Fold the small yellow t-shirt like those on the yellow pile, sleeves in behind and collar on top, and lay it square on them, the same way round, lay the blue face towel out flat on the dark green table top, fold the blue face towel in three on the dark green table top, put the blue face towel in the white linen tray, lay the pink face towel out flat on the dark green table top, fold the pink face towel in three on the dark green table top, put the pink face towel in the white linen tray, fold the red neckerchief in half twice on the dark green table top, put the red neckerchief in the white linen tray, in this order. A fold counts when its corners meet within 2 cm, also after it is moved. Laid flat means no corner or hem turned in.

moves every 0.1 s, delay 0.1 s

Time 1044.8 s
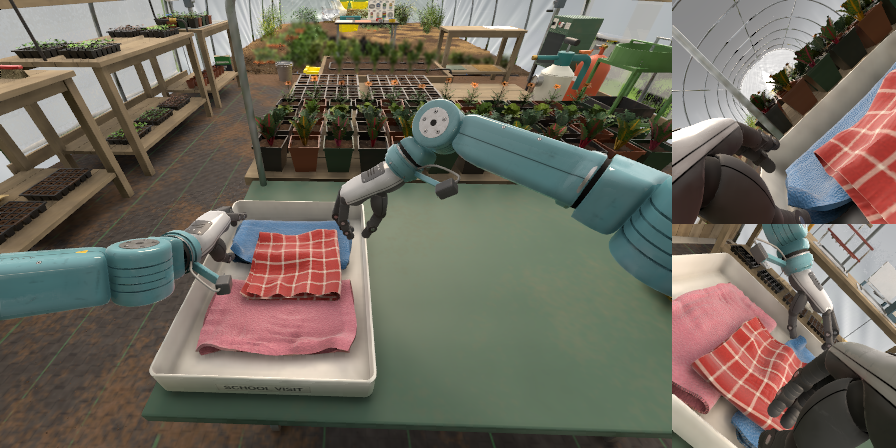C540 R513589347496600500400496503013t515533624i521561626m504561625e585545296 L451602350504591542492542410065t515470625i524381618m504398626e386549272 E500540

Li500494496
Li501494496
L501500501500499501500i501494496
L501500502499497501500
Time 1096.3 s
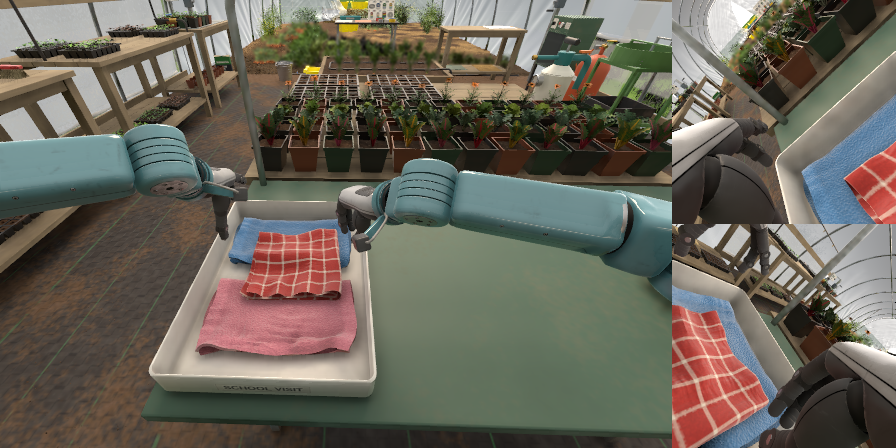C540 R511592350492598520455479587012t515533624i521561625m505561625e594550292 L452588357497599510504510401096t511495626i526361603m504388625e397534282 E500540

R497505499503516502500
R497505499503516501500
R497505499503516501500
R498505499503515501500
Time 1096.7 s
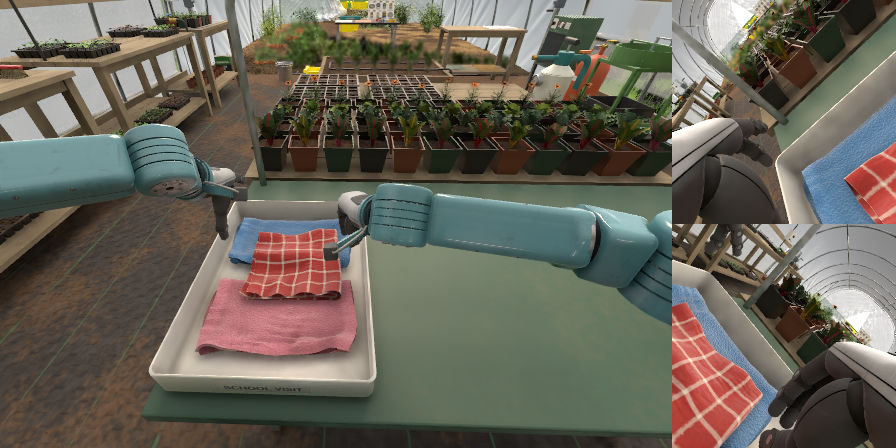C540 R510594350495596526478474594012t515533624i521561625m505561625e588554294 L452588357497599510504510401096t511495626i526361603m504388625e397534282 E500540

R498505499503513501500e485504504
R499504500502510500500
R499503500502507500500
R499502500501504500500
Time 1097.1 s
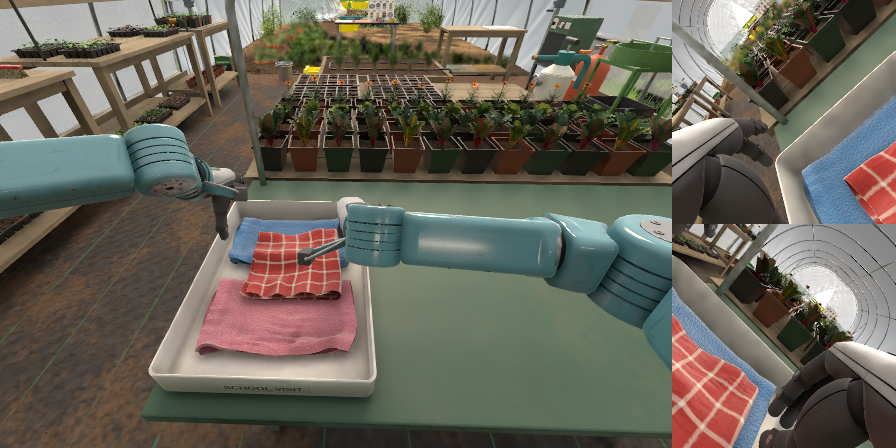C540 R509596350499595530497470595012t515533624i521561625m505561625e582556295 L452588357497599510504510401096t511495626i526361603m504388625e397534282 E500540

hold
hold
hold
Ri500509500m500509499
Ri499514502m500510500
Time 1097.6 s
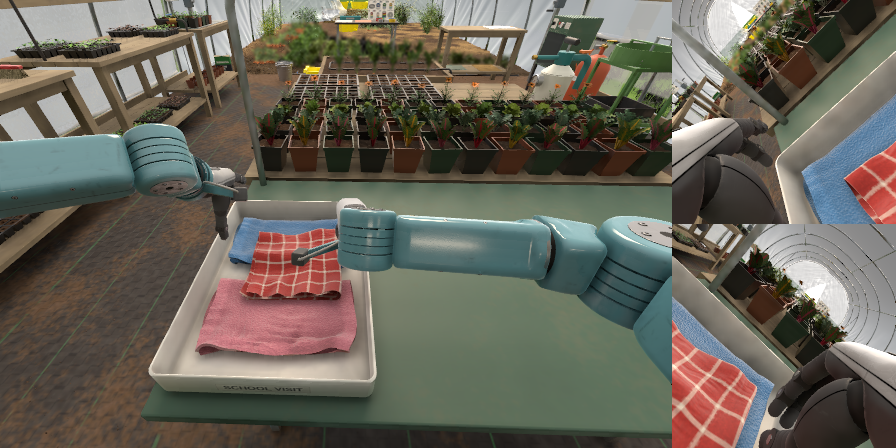C540 R509597350501595531500469595012t515533624i521561625m505561625e581557295 L452588357497599510504510401096t511495626i526361603m504388625e397534282 E500540

Ri499517502m500516504
Ri500517501m500516503
Ri501514499m500517502
Ri501513499m500517501
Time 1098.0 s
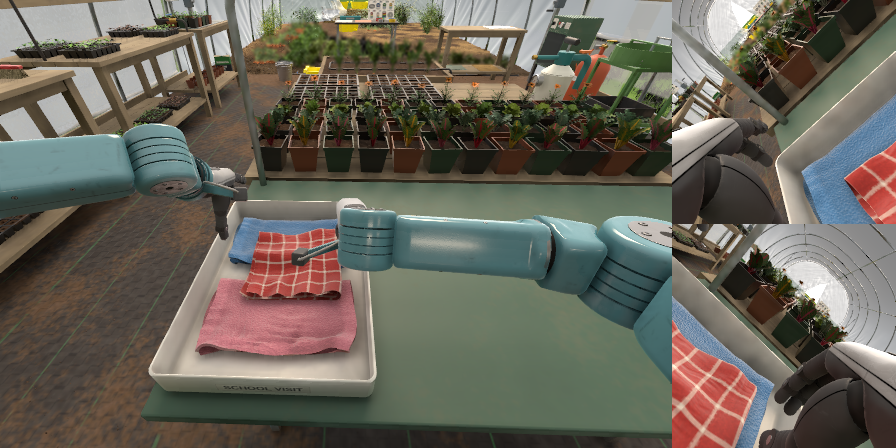C540 R509597350501595531500469595032t515533624i520582627m505580628e581557295 L452588357497599510504510401096t511495626i526361603m504388625e397534282 E500540

Ri500511499m500517500
Ri500507499m500517499
Rm500517497
Rm500517496
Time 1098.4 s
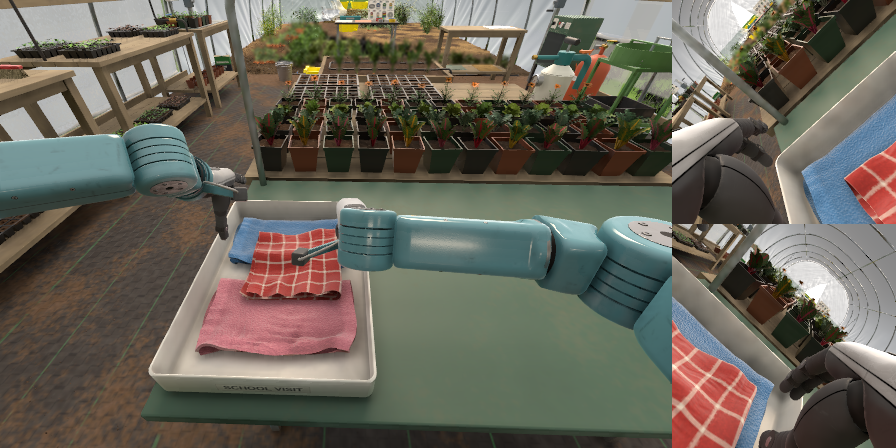C540 R509597350501595531500469595049t515533624i521594626m504601628e581557295 L452588357497599510504510401096t511495626i526361603m504388625e397534282 E500540

Rm500517495
Rm500517494
Rm500517493
R500502499m500516492
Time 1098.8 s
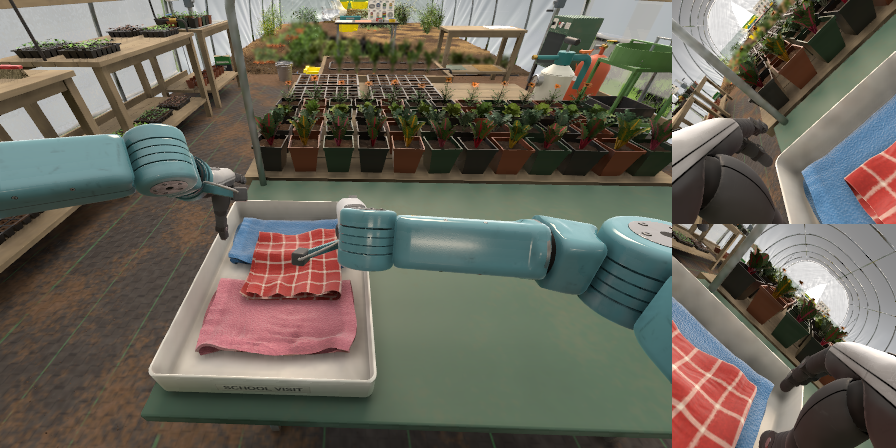C540 R509597350501595531500469595061t515533624i521595625m504623622e581557295 L452588357497599510504510401096t511495626i526361603m504388625e397534282 E500540

R500505499500501500500m500512493
R500507500m500509495
R500508500499501500500m500506497
R500509499499502501500m500504498
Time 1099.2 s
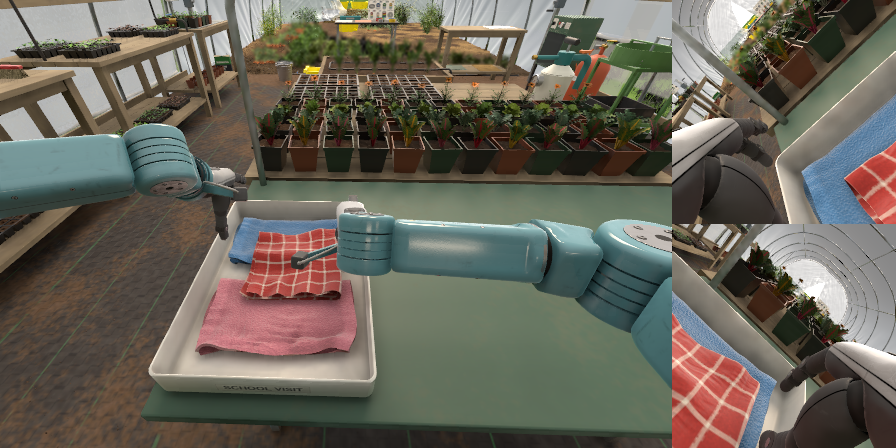C540 R509599350501595531501469595068t515533624i521595625m504639614e580558295 L452588357497599510504510401096t511495626i526361603m504388625e397534282 E500540

R500509499500502501500m500503498
R499508500m500502499
R499507500
R500506499
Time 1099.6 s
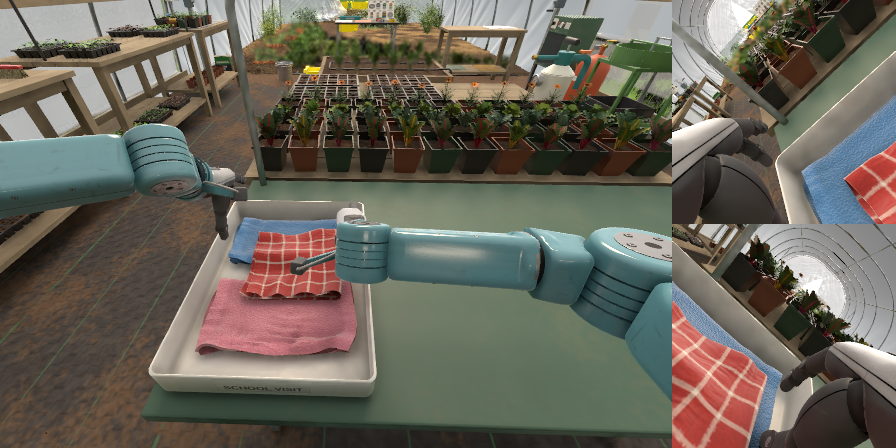C540 R509602350501595531503469595070t515533624i521595625m504643612e580560295 L452588357497599510504510401096t511495626i526361603m504388625e397534282 E500540

R500505500
hold
hold
R500500500500501500500
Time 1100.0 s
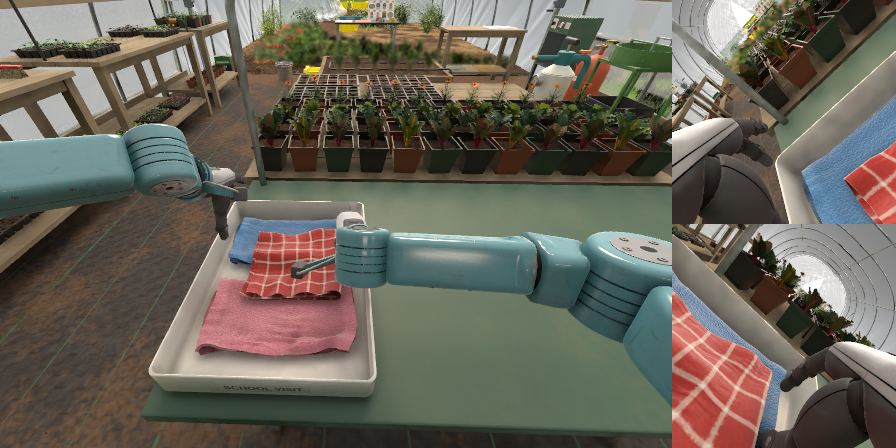C540 R509604350501595531503469595070t515533624i521595625m504643612e579561295 L452588357497599510504510401096t511495626i526361603m504388625e397534282 E500540

hold
hold
R501499501
hold
R500500502
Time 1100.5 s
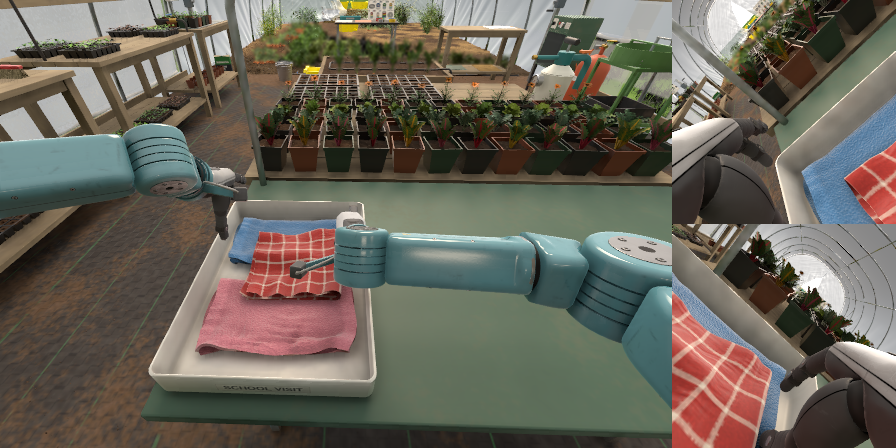C540 R509604350501595531504469595070t515533624i521595625m504643612e579561295 L452588357497599510504510401096t511495626i526361603m504388625e397534282 E500540

R500500503
R500500503500499499500
R500500503
R500500503
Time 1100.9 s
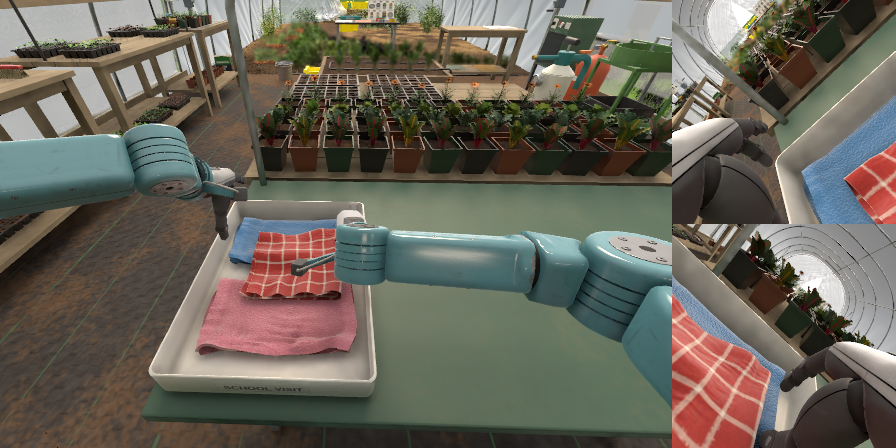C540 R509604351501595531503469595070t515533624i521595625m504643612e579561295 L452588357497599510504510401096t511495626i526361603m504388625e397534282 E500540

R500500503
R500500503
R500500503
R500500503
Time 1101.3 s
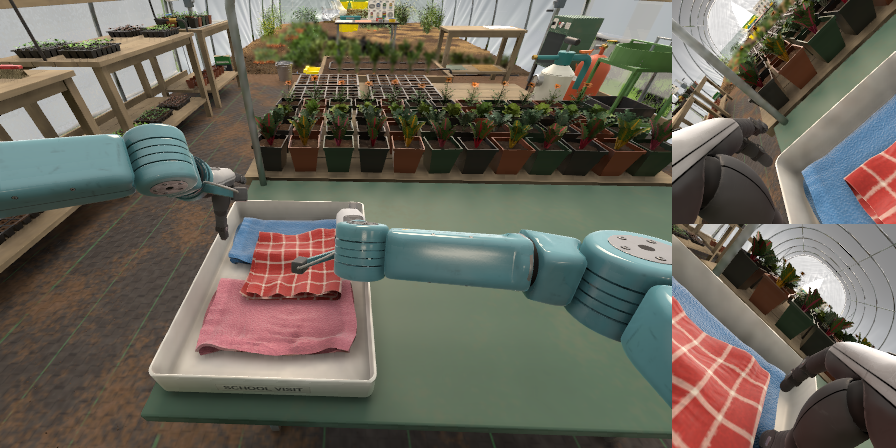C540 R509604352502595531503469595070t515533624i521595625m504643612e579561295 L452588357497599510504510401096t511495626i526361603m504388625e397534282 E500540

R500500503
R500500502
R500500502
hold
